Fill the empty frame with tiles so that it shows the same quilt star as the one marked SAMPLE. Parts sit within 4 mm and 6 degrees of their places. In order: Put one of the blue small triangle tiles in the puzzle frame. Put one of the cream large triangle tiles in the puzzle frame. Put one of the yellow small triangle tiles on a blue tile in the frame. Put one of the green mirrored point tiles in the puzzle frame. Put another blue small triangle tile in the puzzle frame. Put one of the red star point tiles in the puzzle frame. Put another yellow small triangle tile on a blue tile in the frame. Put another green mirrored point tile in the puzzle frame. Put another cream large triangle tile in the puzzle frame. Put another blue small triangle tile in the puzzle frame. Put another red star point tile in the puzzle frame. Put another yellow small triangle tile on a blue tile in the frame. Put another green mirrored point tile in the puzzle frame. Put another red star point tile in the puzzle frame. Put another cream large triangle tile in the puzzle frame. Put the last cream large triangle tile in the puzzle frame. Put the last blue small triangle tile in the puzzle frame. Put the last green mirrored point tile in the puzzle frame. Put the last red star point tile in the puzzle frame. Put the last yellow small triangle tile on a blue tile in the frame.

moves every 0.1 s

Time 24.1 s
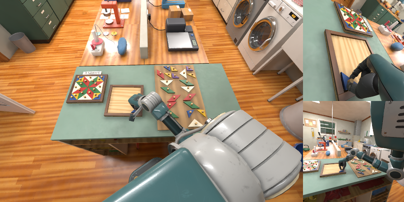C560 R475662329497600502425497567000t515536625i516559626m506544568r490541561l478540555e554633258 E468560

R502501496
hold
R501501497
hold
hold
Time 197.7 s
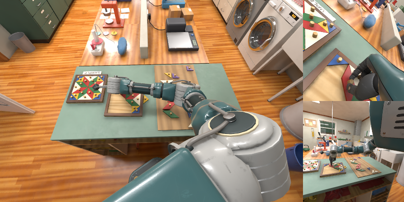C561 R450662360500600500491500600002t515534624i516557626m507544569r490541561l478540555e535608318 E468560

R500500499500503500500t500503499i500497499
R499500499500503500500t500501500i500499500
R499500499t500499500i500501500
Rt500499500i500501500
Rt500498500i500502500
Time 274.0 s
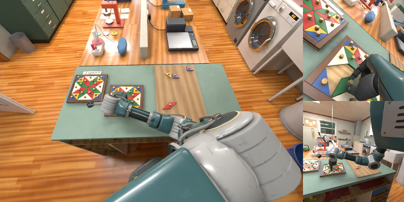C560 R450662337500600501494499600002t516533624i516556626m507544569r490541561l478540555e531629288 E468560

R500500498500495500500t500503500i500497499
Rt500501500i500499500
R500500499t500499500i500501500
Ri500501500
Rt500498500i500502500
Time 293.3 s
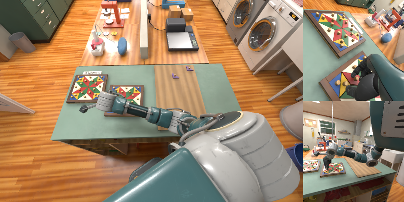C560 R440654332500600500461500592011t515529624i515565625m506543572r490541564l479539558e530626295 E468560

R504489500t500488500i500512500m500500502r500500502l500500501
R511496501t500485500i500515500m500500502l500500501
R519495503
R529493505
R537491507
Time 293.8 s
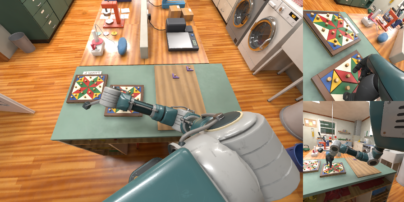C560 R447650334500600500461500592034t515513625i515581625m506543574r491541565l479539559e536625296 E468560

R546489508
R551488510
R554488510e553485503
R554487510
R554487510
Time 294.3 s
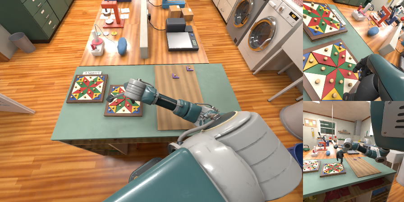C561 R472644340500600500461500592035t515512625i515581625m506543574r491541565l479539559e560620297 E468560

R553487510500500500500
R553487511
R554487511
R554487511
R553487510
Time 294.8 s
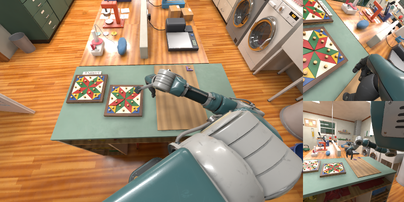C561 R499638346500600500461500592035t515512625i515581625m506543574r491541565l479539559e586604294 E468560

R548488509e546451490
R542489507
R532491506
R524493504
R516496502
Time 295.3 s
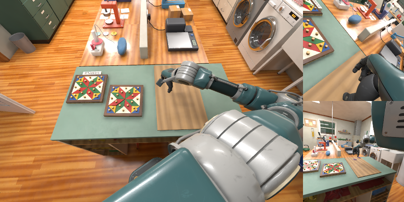C560 R518633350499600500461500592035t515512625i515581625m506543574r491541565l479539559e602586289 E468560

R510498501
hold
hold
hold
hold
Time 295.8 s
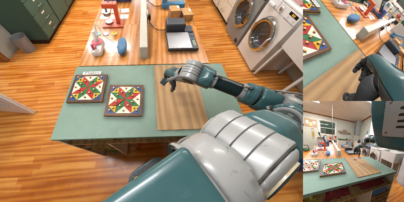C561 R521633351500600500461500592035t515512625i515581625m506543574r491541565l479539559e604584287 E468560

hold
hold
hold
hold
hold
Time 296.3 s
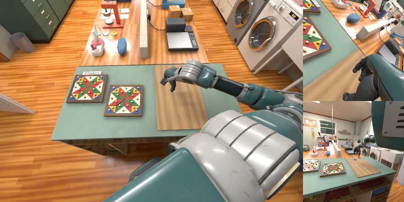C561 R521633351500600500461500592035t515512625i515581625m506543574r491541565l479539559e604584287 E468560

done
